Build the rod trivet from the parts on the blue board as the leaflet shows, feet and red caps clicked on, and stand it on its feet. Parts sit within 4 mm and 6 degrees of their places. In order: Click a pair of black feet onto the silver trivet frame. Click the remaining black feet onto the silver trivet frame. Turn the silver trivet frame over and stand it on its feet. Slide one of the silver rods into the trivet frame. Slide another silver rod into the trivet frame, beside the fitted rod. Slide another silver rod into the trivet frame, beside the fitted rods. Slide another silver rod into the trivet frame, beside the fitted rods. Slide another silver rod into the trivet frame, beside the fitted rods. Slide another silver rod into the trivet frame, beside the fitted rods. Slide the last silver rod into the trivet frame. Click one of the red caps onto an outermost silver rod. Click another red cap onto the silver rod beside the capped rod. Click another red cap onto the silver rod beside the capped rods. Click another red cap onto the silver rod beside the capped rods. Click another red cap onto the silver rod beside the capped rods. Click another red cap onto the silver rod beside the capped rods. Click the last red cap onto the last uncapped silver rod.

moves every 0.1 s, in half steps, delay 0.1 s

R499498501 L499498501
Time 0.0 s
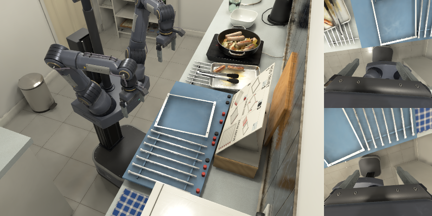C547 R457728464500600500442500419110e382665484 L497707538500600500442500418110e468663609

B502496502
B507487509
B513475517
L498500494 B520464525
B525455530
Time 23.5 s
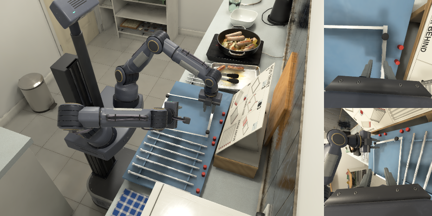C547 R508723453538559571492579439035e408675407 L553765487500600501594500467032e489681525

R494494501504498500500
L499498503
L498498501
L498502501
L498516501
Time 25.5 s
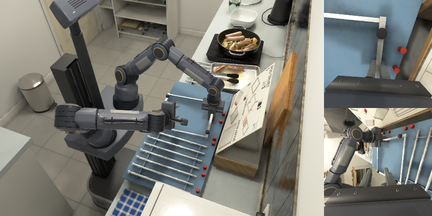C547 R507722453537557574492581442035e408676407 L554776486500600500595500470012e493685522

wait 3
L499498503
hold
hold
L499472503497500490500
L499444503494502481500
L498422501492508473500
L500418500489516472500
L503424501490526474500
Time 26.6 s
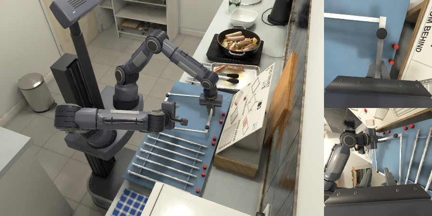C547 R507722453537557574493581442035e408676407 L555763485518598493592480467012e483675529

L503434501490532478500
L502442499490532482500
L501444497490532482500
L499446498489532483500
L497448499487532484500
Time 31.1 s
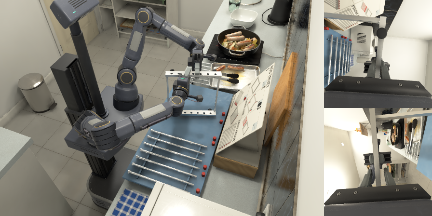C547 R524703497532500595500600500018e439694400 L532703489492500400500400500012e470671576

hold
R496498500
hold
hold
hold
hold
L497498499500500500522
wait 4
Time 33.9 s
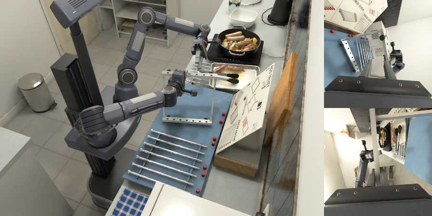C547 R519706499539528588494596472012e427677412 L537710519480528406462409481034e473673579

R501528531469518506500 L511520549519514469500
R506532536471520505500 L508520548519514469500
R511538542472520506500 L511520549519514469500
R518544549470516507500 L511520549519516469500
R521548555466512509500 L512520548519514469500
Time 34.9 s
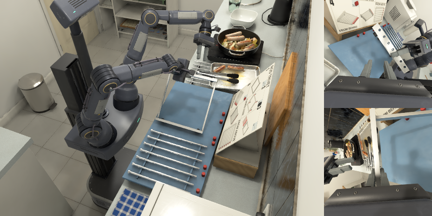C547 R528732525545577546469561427012e440670456 L544721546485568428415454474034e475675580

R514572542466500512500 L512516548519514469500
R513578541464500513500 L513518550519514469500
R511582537464498513500 L514518551519514469500
R509582529466498512500 L515516549520514471500
R506584524466498514500 L513514545519514472500
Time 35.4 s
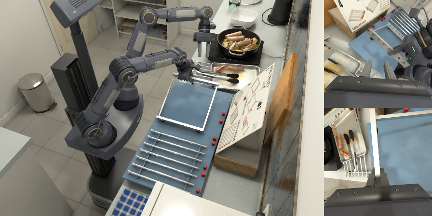C547 R533753536534592519463531412012e452683481 L549726559498582442403483480034e472674581

R505582518466498514500 L508510536514512476500
R502580512468498513500 L504506525509508484500
R501560506477498508500 L502502512507504492500
R498538501485498506500
R497516499
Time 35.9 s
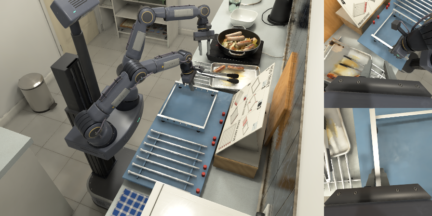C547 R534772540523597493461503408012e460701497 L551729566506587451401500487034e470673581

R497508499496500502500
R497502499
hold
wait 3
L495498496
hold
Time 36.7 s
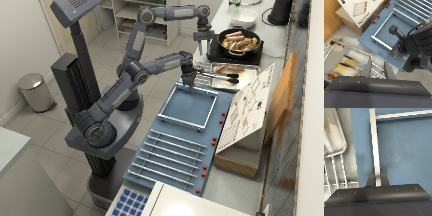C547 R534774540522597491461500408012e460703498 L551729566506587451401500487034e470673581

hold
hold
R495498498500500500516
hold
R496498497
hold
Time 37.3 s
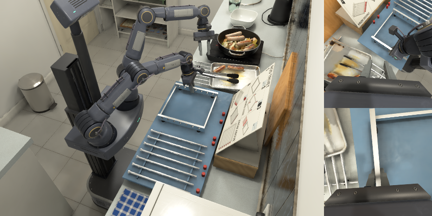C547 R534774540522597491462500408024e460702498 L551729566506587451401500487034e470673581

hold
hold
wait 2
R496494497
R496470497
R495442496500500500496
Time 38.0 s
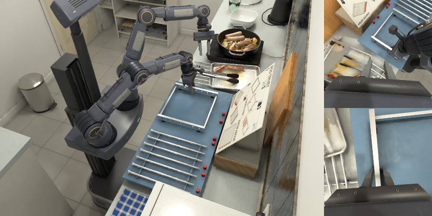C547 R534772540522597491461500408028e460702497 L551729566506587451401500487034e470673581

R486424478
R475426454501500502500
R464440426502500504500 L496496497
R455460409501500506500
R450468400502500508500
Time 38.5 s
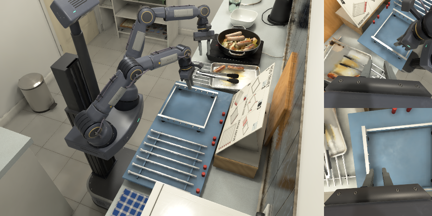C547 R526756524520598492462500408024e453685485 L551728566506587451401500487034e470673581

R450472400
R449478398503500505500
R449486398502500508500
R452496399502500508500
R451506397501500506500
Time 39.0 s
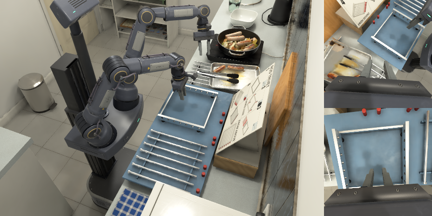C547 R514753497514599495462500408024e441671465 L551729566506587451401500487034e470673581

R449516398501500506500
R450522400501500506500
R451530402501502506500
R453536405501502506500
R453540405503500505500
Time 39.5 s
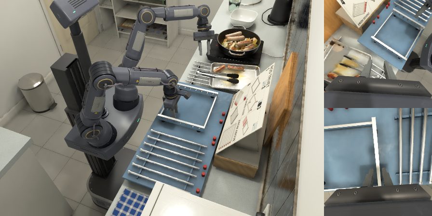C547 R503759474510599496461500408024e432666449 L551729566506587451401500487034e470673581

R455538409503500505500
R463528429
R475518450500500504500
R487508475
hold
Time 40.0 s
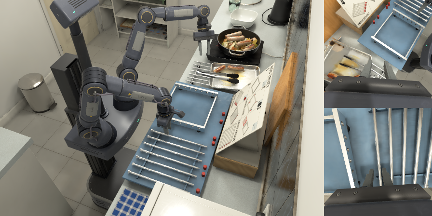C547 R495766458506600497461500408024e428666441 L551729566506587451401500487034e470673581

R497500499
hold
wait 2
R518516490
R534534484
R529542486500498500500
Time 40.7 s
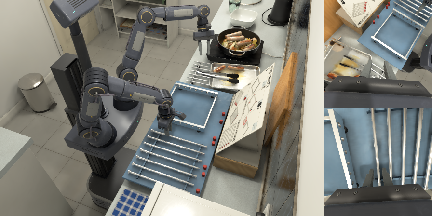C547 R499770456506600497462500408024e432667442 L551728566506587451401500487034e470673581

R512536493
R501522497
hold
hold
R497498499502500499476
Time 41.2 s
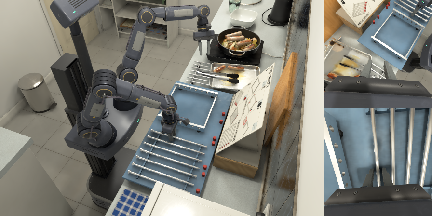C547 R501775455506600497462500407024e436669442 L551728566506587451401500487034e470673581

hold
hold
hold
hold
hold
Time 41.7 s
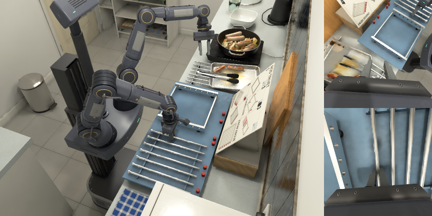C547 R501775455506600498462500407009e436669442 L551729566506587451401500487034e470673581

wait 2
R496468497 L495510473502504499488
R497442495499496498500 L494524447506510499500
R503444485499484498500 L490534419511516499500
R508470473500470500500 L492540406512518498500
R511488466500464500500 L494544401512520498500
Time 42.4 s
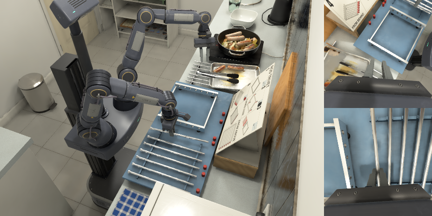C547 R502766453507600498473500404009e432668439 L550736551502590456400501497022e471672578

R510496465500462500500 L492544402512520498500
R510500465500460500500 L490542403512520498500
R510500465500460500500 L490544403511520499500
R510500465499462498500 L492544402510520497500
R509500466499462498500 L493544399511522496500
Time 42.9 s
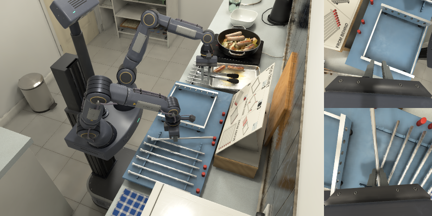C547 R506766443507600501512500401009e433670433 L549749522496594467402502518022e479674572

R509500466500462500500 L492542402512520498500
R511500466500460500500 L492544402512520498500
R511500466500460500500 L493544404512520498500
R510500467500462500500 L492540411511518499500
R509500466500462500500 L493532429508514498500
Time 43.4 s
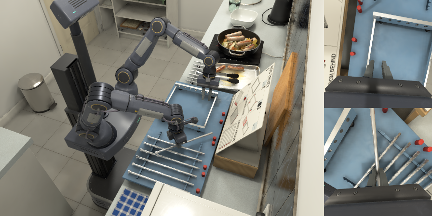C547 R509766434506600503543500410009e435673427 L547760500492597478406500534022e492680558

R509500466499462498500 L496520452505510497500
R510500467499462498500 L496508477
R510500467500462500500
R511500466500462500500 L498500501500500500500
R510500465500460500500
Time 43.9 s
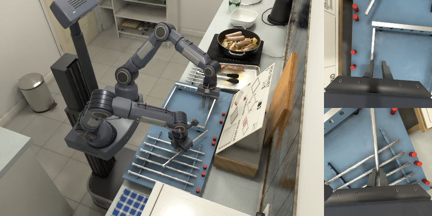C547 R512766425505600505572500430009e437676421 L547763493492598481408500538022e495682554

R511500466499460498500
R510500467500462500500
R511504474500464500500
R511508483500468500500
R514516504499480498500
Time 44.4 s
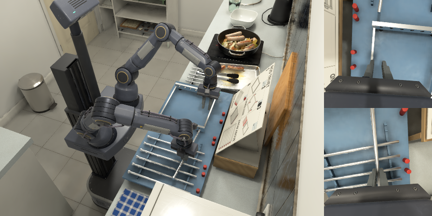C547 R515768418503600507591500458009e440681417 L547763493492598481408500538022e495682554

R511518519
R506512519
R500504509500500500500
hold
hold
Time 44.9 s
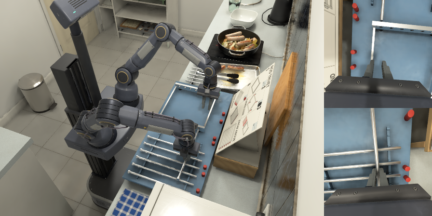C547 R517771421503600506592500461009e442682417 L547763493492598481408500538022e495682554

hold
hold
R498498501 L498498501
R501498502 L499498503
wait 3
R498498505
R500498512
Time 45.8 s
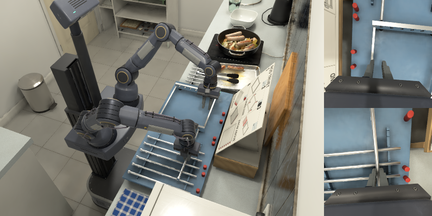C547 R517771421503600506592500461009e443682417 L547763493492598481408500538022e495682554

R501498515
R502500512
R503500510
R503498510
hold
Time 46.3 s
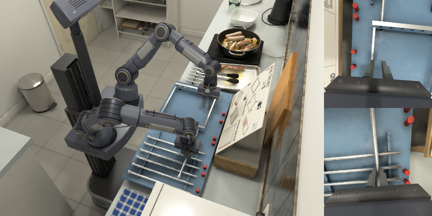C547 R518771424503600506592500461009e444682418 L547763493492598481408500538022e495682554

hold
R496498502
hold
R500498504
R509498525
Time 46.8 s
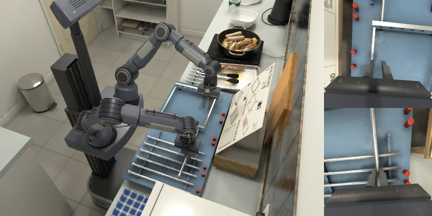C547 R518771425503600506592500461009e444682419 L547763493492598481408500538022e495682554

R520498549
R526498568
R530498577
R531498581
R532498583 L498502501
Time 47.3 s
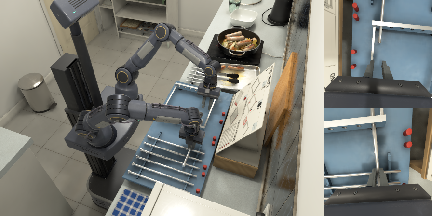C547 R526771442502600506592500461009e451684426 L547763493492598481408500538022e495682554

R531498579 L498514501
R530498577 L497528499
R525498562 L497534499
R516498546 L497530499
R508498523 L497518499
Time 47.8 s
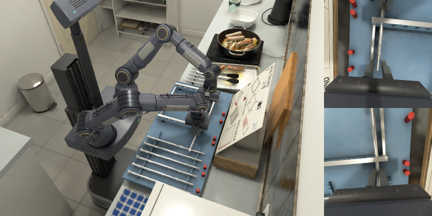C547 R533771459503600506592500461009e459688435 L547769493492598481408500538022e497684553

L497506499
R497498499
L497498499500500500478
hold
hold
L498498501
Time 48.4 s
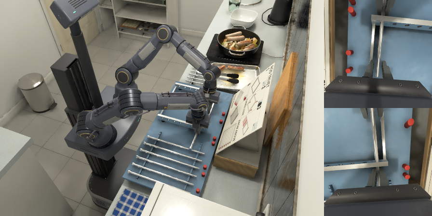C547 R533771460503600506592500461009e460688436 L547770493492598481408500538022e497684553

hold
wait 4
R497498499500500500515
hold
hold
hold
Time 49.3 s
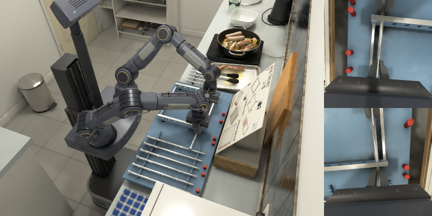C547 R533771460503600506592500461017e460688436 L548770493492598481408500538009e497684553

hold
hold
R497494499 L497498504
R493470495500502500500 L509498529
R486450492500508500500 L523498558
R476460490500520500500 L530498579
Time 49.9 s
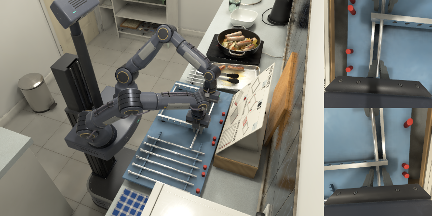C547 R533767459503600506592500460024e457685436 L549770497492598481408500538009e497684556

R466484491500532500500 L532500587
R462498489500540500500 L529500578
R460502490500542500500 L522500557
R460502490500540500500 L511498528
R460500490500540500500 L501498511
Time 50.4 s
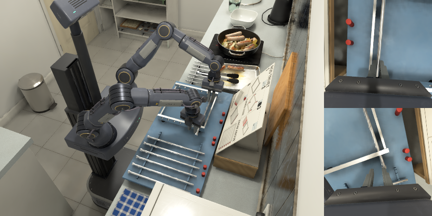C547 R524764457505600505575500434024e449678435 L557771516492598480408500538009e497685563

R460500490500540500500
R460502490500542500500
R460502490500540500500
R460502490500540500500
R460500490500540500500
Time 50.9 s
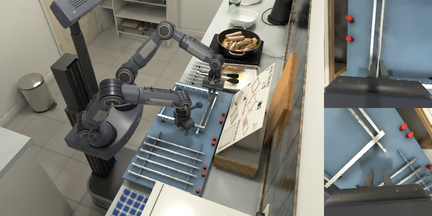C547 R515765454506600503546500411024e440673436 L557771516492598481408500538009e497685563

R460500490500540500500
R462502489500540500500
R460502490500540500500
R460502490500540500500
R460500490500540500500
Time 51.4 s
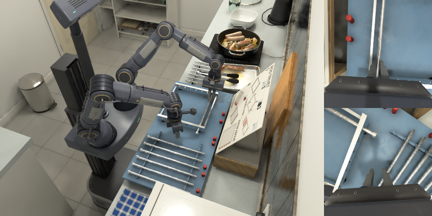C547 R505765452507600500510500401024e432668437 L557771516492598480408500538009e497685563

R460502490500540500500
R460502490500540500500
R460502490500540500500
R463502491500538500500
R471500493500528500500
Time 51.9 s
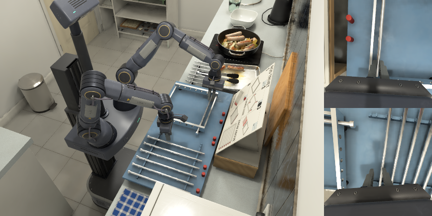C547 R495766449507600498474500404024e425665438 L557771516492598481408500538009e497685563

R477500495500520500500
R487498498500512500500
hold
hold
R497500499
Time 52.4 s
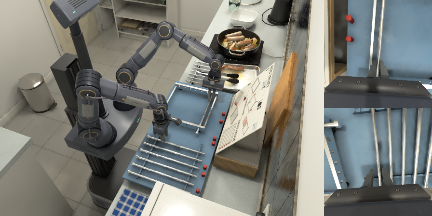C547 R492766448507600497461500408024e423665438 L557771516492598481408500538009e497685563

hold
hold
hold
R496500497
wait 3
R518516490 L500498504
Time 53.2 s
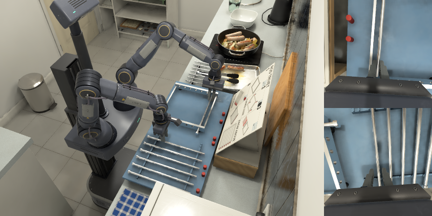C547 R492766448507600497461500408024e423665438 L557771516492598481408500538009e497685563

R534534484500498500500 L501498511
R529544486 L504500511
R512536493502500499476 L504498511
R499520498 L501498511
R497506499 L501498511
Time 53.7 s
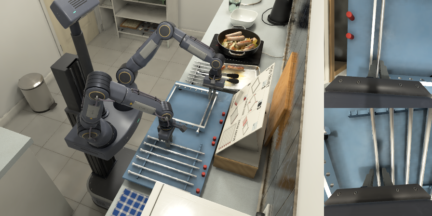C547 R497775445506600498462500408018e432668438 L558771519492598481408500538009e497686564

L499500507
hold
hold
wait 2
R497470499498498501500 L502500512
R498442496498496501500 L508500523500500500513
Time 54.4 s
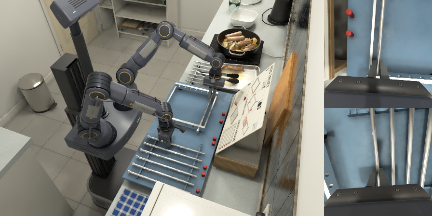C547 R497771445506600497463500407009e431667438 L559771521492598481408500538009e497686565

R502444492500484500500 L505500522
R505468484500470500500
R508488477500462500500
R508496477500462500500
R508500477500462500500
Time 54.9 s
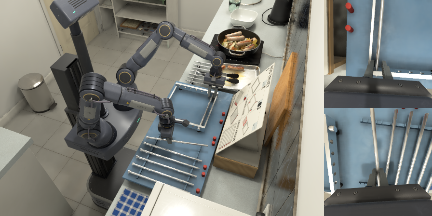C547 R499765441506600499487500401009e427667434 L559771523492598481408500538021e497686566

R508500477499460498500 L499494498
R508500477501460497500 L499474498
R506500478500462500500 L494454494
R505500477500462500500 L476454472
R507500476500460500500 L457468446
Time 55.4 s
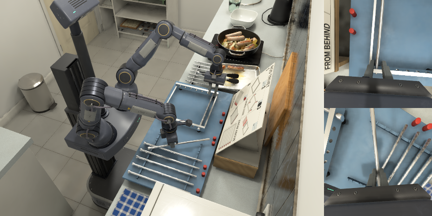C547 R501766435507600502526500403009e429669430 L557763519492598481408500538022e495684565

R507500476500460500500 L445486428
R508500477500460500500 L439496422
R506502478499462498500 L440500423
R506500478499462498500 L445500432
R506500478500460500500 L454500445
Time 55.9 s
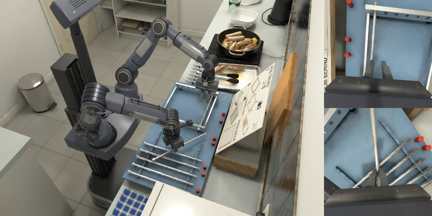C547 R504766429506600504559500419009e430671425 L542763500492598481408500538022e490679560

R506500478500462500500 L471500463
R507500480502462499500 L486498483
R508500477500460500500
R508500477500460500500
R507500480499462498500 L498500501
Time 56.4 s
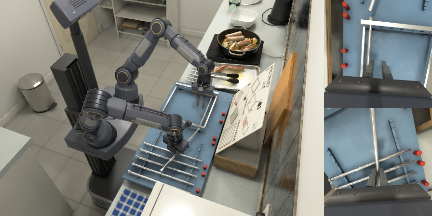C547 R506767423504600506582500442009e433674421 L540763497492598481408500538022e490678558

R508504485500464500500
R510508492500470500500
R510516510500482500500
R510520522499492498500
R506514519
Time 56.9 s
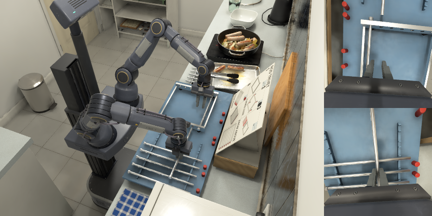C547 R509770423503600506592500462009e436677419 L540763497492598481408500538022e490678558

hold
hold
hold
R501498506
R504498511
R505498513
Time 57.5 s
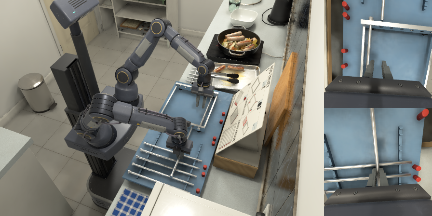C547 R510771425503600506592500462009e437678419 L540763497492598481408500538022e490678558

R504498511
R502498512
R501498511
R500498509
hold
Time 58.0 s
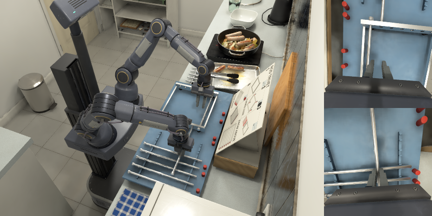C547 R511771428503600506592500462009e439678420 L540763497492598481408500538022e490678558

hold
hold
R508498523
R518498549
R527498570
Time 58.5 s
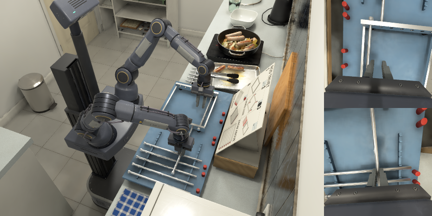C547 R512771431503600506592500462009e441678422 L540763497492598481408500538022e490678558

R529498578
R530498579
R531498581 L497500499
R533498582502500499500 L497512499
R531498579 L498528501
